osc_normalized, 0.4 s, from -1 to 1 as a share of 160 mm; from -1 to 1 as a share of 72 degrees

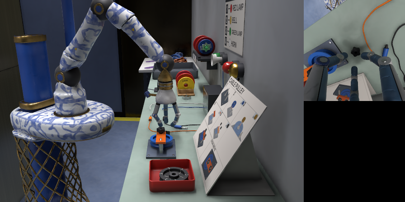R 473 137 917, 0 0 -100, 48 87 0, 39, tips 0 -27 147, 24 14 147, -24 14 147. Base. Camera 1038 -883 1345, -51 82 -27, 85 52 -3

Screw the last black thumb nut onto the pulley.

[-0.001, -0.001, -0.085, 0.000, 0.000, 0.000, 0.45, 0.000, 0.000, 0.000, 0.000, 0.000, 0.000, 0.000, 0.000, 0.000, 0.000, 0.000, 0.000]
